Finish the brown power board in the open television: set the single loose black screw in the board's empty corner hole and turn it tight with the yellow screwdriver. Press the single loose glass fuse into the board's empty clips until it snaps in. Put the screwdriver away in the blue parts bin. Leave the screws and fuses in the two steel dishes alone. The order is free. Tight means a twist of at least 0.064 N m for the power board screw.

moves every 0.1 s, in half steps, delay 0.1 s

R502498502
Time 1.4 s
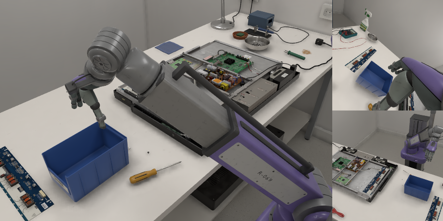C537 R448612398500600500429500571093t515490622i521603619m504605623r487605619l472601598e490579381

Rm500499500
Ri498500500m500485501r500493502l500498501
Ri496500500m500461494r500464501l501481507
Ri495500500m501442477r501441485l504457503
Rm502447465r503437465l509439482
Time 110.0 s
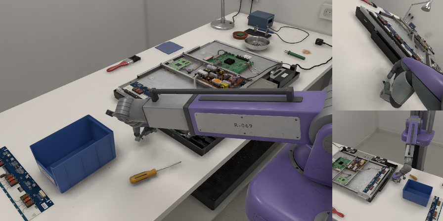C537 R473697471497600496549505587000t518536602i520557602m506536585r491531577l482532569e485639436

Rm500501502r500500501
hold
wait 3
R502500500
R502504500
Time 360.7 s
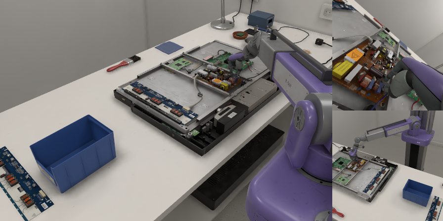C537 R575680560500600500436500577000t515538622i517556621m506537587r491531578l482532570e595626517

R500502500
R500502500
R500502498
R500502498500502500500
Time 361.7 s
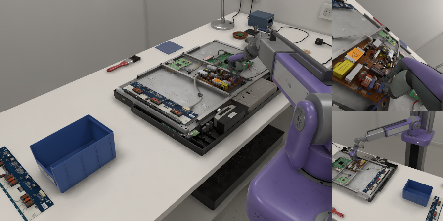C537 R575681560500600500437500577000t515539622i517556621m506537587r491531578l482532570e595627517

R500500498t501501500
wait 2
R500500500498500498500t501501501
R500500500495500495500
R500500500492500493500
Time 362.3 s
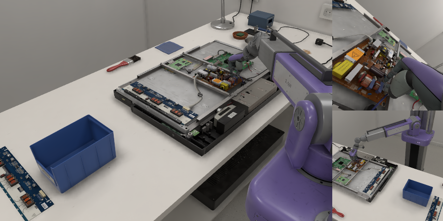C537 R575681560501600499437502577000t515539622i517556621m506537587r491531578l482532570e594626517

R500502498492500493500
R500502498492500493500
R500500498492500493500
hold
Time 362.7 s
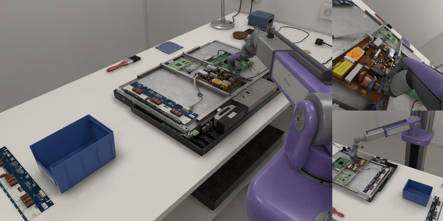C537 R575681560506600493437509577000t515540622i517556621m506537587r491531578l482532570e593625520

Rt500500499
R500500498t500500499
Ri499500500
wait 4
Rt500499500
hold
hold
R500498500
R498498500500496500500
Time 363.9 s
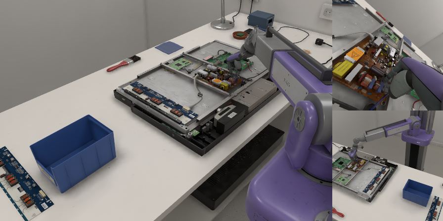C537 R575681560507599492437511577000t515539622i517557621m506537587r491531578l482532570e592625520

R498498498500490500500t500501500
R498498498500484500500i499501500
R500498498500488500500i500501500
hold
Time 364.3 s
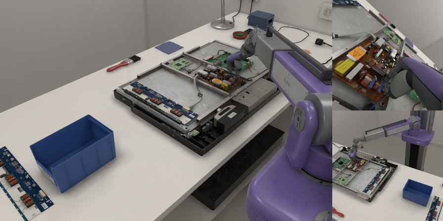C537 R575681560508599492431511572000t515538622i517556621m506536587r491531578l482532570e593625522

hold
R502498498t501506498i501496499m500499498r500500498l501500499
Rt501505498m500498496r500499496l501499496
R502500498i500497500r500499496
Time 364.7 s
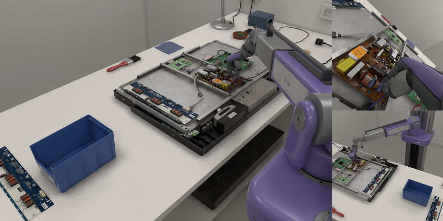C537 R575681560508599492430511571000t515540621i517555621m506536585r491531576l482532568e593625522

Rt500503499m500498496r500499496l501499496
Rm500498496r500499496
Ri500497499m500498496r500499496l501500498
Rt500504499m501498496
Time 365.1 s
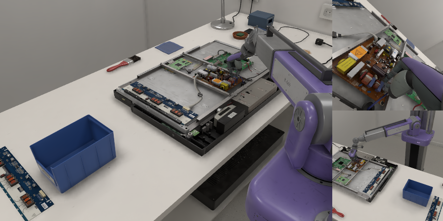C537 R575681560508599492430511571000t515540621i517555621m506535583r492530572l482531564e593625522

Rm501499496r500500497
hold
hold
R500498498m500499497
hold
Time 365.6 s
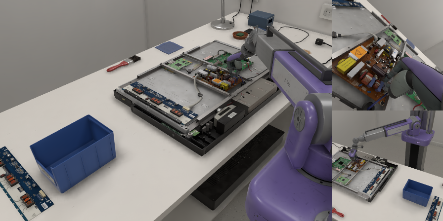C537 R575681560508599492431511571000t515541621i517555621m507535580r492530571l482531563e593625522

R502496498
hold
hold
hold
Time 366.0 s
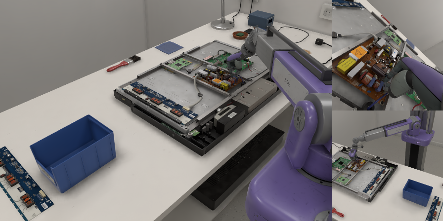C537 R575681560508599492430511571000t515541621i517555621m507535579r492530571l482531563e593624522

hold
hold
R500498498
Ri501497499l501500500
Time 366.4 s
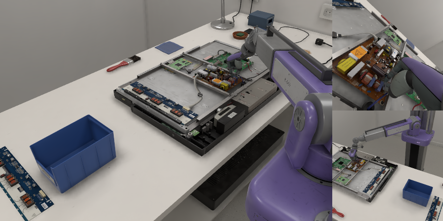C537 R575681560508599492430511571000t515541621i517555621m507535579r492530571l482531563e593624522

Rt501504499i501496499m500499498r500500498
hold
Rl501500500
R500496498t500503499i500498499r500500498
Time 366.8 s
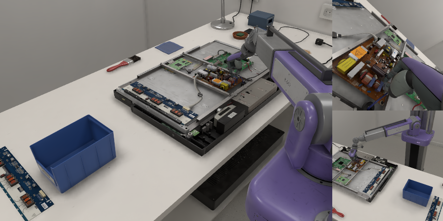C537 R575681560508599492431511571000t515542621i517554621m506534579r492530570l483531563e593624522

R500490498i500497499
R502484500t500502499i500499499m500499499r500500499
R502476500503500503500t500498501i499502501m500501507r499502508l499502508
R502472498508500509500t500498501
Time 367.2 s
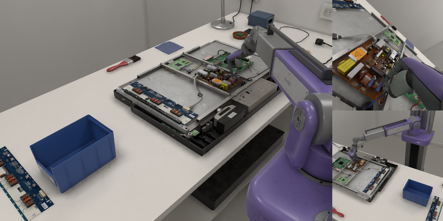C537 R575677560506600494430509571000t515540622i517555621m506535581r492531574l482532566e594622521

R503478495510498510500i500503501
R503490497508498507500m500501503r500500502
Ri500501500m500501503
hold
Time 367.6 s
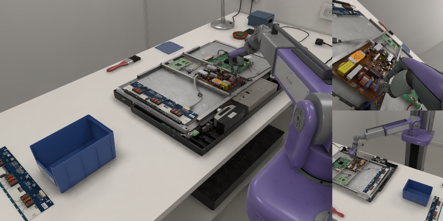C537 R576675560502600498429503571000t515539622i517557621m506535585r491531578l482533570e596621519

R500498498t501501500i499502500
Rt517506499i499519502m499506511r500501503
Rt538522490i501549496m497530532r498512521l499501508
Rt546538475i507570481m497582532r493556539l490526529
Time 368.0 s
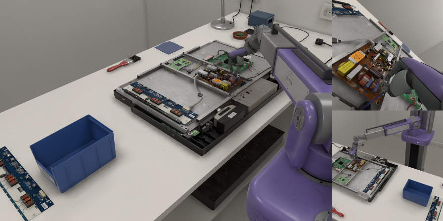C537 R576675560502600498429503571000t532544622i516576623m505542598r492533584l482533572e596621519

Rt533549462i507562472m497599508r489593523l479563527
Rt508547458i508536477m501584482r491593497l480581504
Rt491533471i506513488r499558481l485560489
Rt494513488i503503497m502510492r502522485l494525487
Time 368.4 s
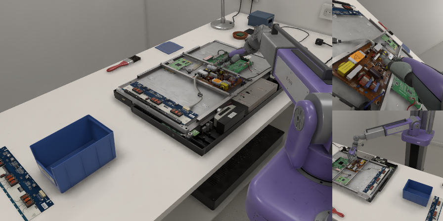C537 R576675560502600498429503571027t563598577i525636597m504644603r481631603l461609592e596621519

Rt496500501i497488510m500490508r502506495l498507494
Rt496483511i491460524m499450523r501483512l500493505
Rt486470513i492430524m500417509r504429515l507462514
Rt474458506i497426512m502408481r507404491l517430501
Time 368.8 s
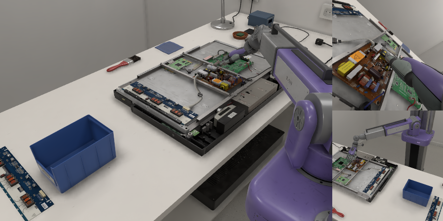C537 R576675560502600498429503571000t554588586i518601619m504601623r483615613l460604595e596621519

Rt470460496i500448500r508418471l518431484
Rt476470492i501479497m502470472l510453471
Rt488485495i500496499
Rt493493498i500499500m500496493r501496492
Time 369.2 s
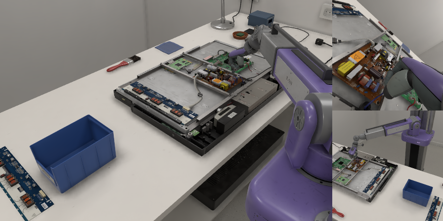C537 R576675560502600498429503571000t524548582i518553620m506538591r491534585l478534576e596621519

R500500500t497498498i500496499m500499496r500498493l502498495
R502506500502500502500i500498499
R502514500505500503500t499499498i500498499
R502516498505500505500t499499499
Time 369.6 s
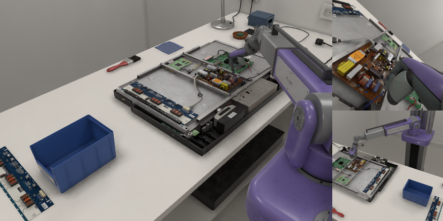C537 R576677560501600500429501571000t522546580i518550619m506537587r491532578l480532571e597623518

R502512498
R502506500502500502500
hold
hold
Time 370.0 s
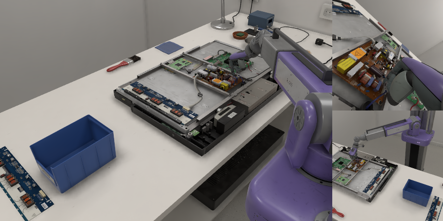C537 R576679560499600501429498571000t521545580i518550619m506537587r491532578l480532571e598625518

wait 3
R500502498
R500504498500498502500
R500504498
R500504500
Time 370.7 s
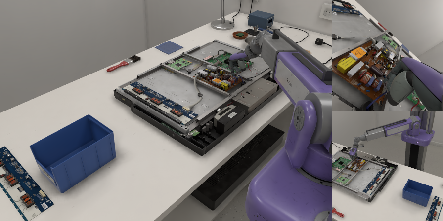C537 R576680560498600502429498570000t521545580i518550619m506537587r491532578l480532571e598626518

hold
hold
R500498498
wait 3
R500500498
hold
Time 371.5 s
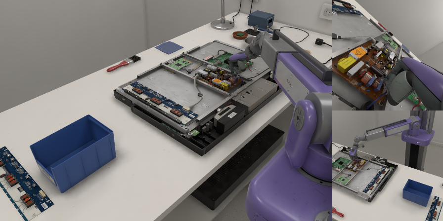C537 R576680560498600502429498570000t521545580i518550619m506537587r491532578l480532571e598627518

R500500500
R500502500
hold
R500500498i499504502
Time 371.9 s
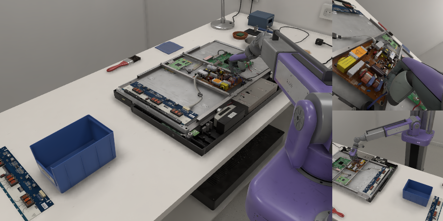C537 R576681560498600502429498570000t521545580i518549619m506537587r491532578l480532571e598627518

R500500498
R500498498i499503501
Ri500499500
hold
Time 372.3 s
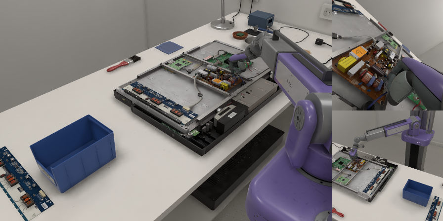C537 R576681560498600502429498570000t521545580i518550619m506537587r491532578l480532571e598627518

Ri500499500
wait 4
R502500500
R502500502
R502498502
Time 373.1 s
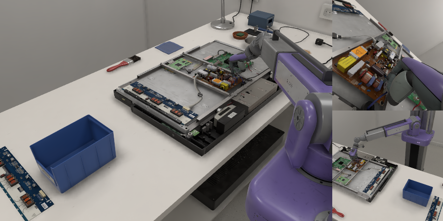C537 R576681560498600501429498570000t521545580i518549619m506537587r491532578l480532571e598627518

Ri500501500
R502498500
hold
hold
R500500500
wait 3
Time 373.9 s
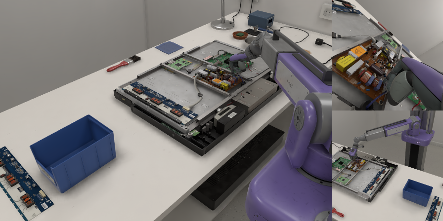C537 R576681561498600502429498570000t521545580i518549619m506537587r491532578l480532571e598627518

Ri500502500
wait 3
R500498500i499502500
R502498500
R502500502
hold
Ri499502501
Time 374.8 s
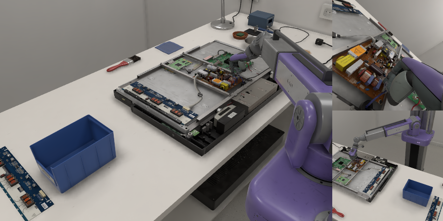C537 R577681561498600501429498570000t521545580i518549618m506537587r491532578l480532571e599627519

R502498500i499501501
R502498502i499502501
Ri499501500
hold
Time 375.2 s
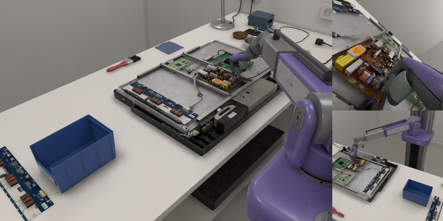C537 R577681561498600501429498570000t521545580i518549619m506537587r491532578l480532571e599627519

R502500500
Ri499504501
hold
Ri500499500
Ri499503501
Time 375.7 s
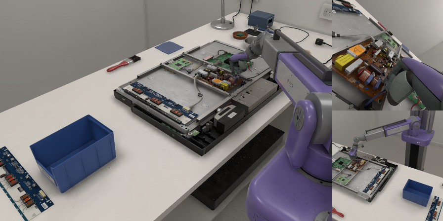C537 R577681561498600502429498570000t521545580i518549619m506537587r491532578l480532571e599627519

Ri500497499
Ri500499499
hold
Ri500499499
hold
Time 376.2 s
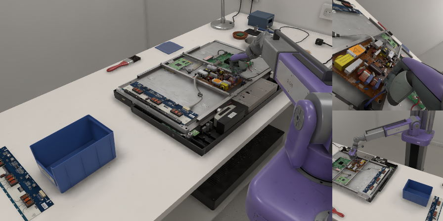C537 R577681561498600502429498570000t521545580i518549618m506537587r491532578l480532571e599627519

Ri500497499
Ri501491497
Ri502490496
R502498500i502490496
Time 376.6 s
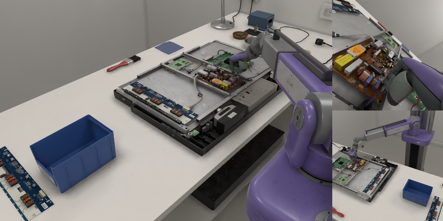C537 R577681562498600502429498570000t521545580i519544617m506537587r491532578l480532571e599627519

R502500500i502491496
Ri499502501
R502498500i499504502
hold
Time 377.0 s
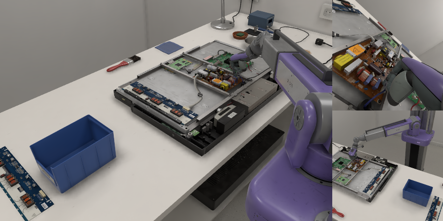C537 R577681562498600501429498570000t521545580i519543616m506537587r491532578l480532571e599627519

R502500502i499503501
Ri499502501
Ri499503501
Ri499504501
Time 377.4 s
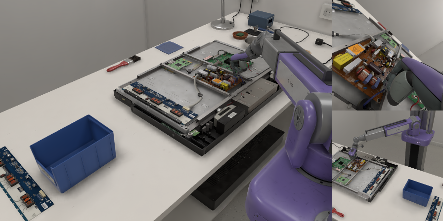C537 R578681562498600501429498570000t521544580i519544617m506537587r491532578l480532571e600627520

R500500502i499505501
R500500502i498505501
Ri498506502
Ri498506502
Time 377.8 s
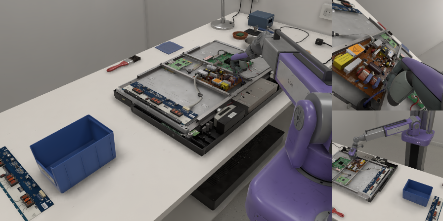C537 R578681562498600501429498570000t521544580i518545618m506537587r491532578l480532571e600627520

Ri498507502
Ri498508502
R500500500500502500500i498508502
Ri498508502
Ri498508502
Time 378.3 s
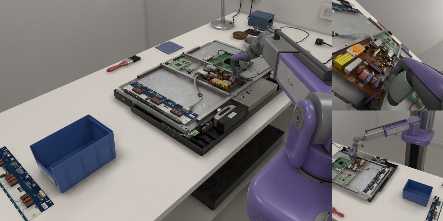C537 R578681562498600501429498571000t521545580i518546618m506537587r491532578l480532571e600627520

Ri498508502
hold
Ri498509502
R498498500i498509502
R498496500
R498492500
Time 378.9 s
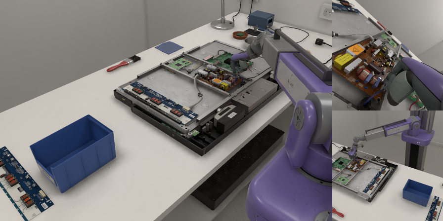C537 R578680562498600501429498571000t521545580i517552620m506537587r491532578l480532571e600627520

R500488500i499502500
R502486498i501496499
R502486498
R500488498i501496499
